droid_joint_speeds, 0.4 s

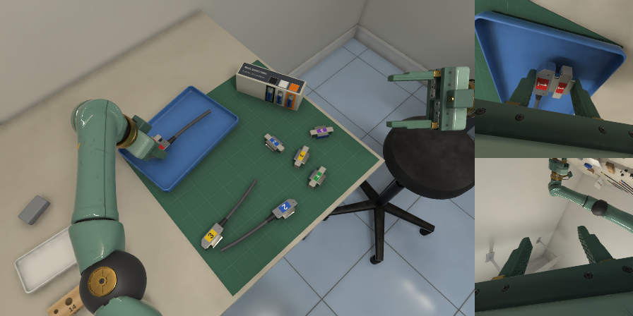R joints 99 24 -59 54 -50 82 -135, 693 -52 1044, -5 100 5, -81 -1 -59, 72. L joints 113 41 -90 33 134 -96 159, 728 447 840, 25 -23 -94, 66 75 -1, 52. Torso joints 134. Camera 335 233 1526, 46 1 -89, -2 -100 -2

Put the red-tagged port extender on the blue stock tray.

[0.00, -0.01, 0.00, -0.02, 0.00, 0.01, -0.01, 0.35, -0.06, -0.01, -0.16, -0.02, 0.08, 0.17, -0.12, 0.89, 0.002]
